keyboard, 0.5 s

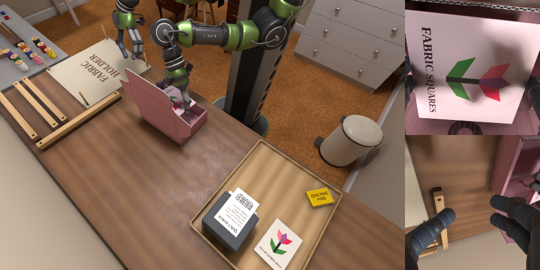R -270 513 687, 3 85 -52, 84 -31 -46, 39, tips 0 -28 145, 12 28 147, -12 27 147. L -101 580 514, -20 98 -5, 77 13 -63, 122, tips 0 68 146, 12 -71 146, -12 -71 147. Base. Camera 690, 1 84 54, 100 -1 0

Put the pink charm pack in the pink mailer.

L> a4 f53 s4 i2 q1 l10 x15
